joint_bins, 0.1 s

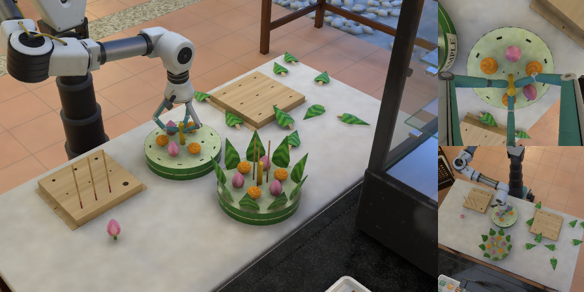R joints 77 16 -100 103 76 -79 -91, 489 72 73, -3 2 -100, -100 0 3, 11, tips 0 -12 167, 11 7 166, -10 6 167. Torso joints 456. Base. Camera 1524 -712 1056, -58 52 -62, 67 74 -1

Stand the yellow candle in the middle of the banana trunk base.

128 128 128 127 128 128 128 21 128 127 128 128 129 128 128 129 128 128 128 128 128
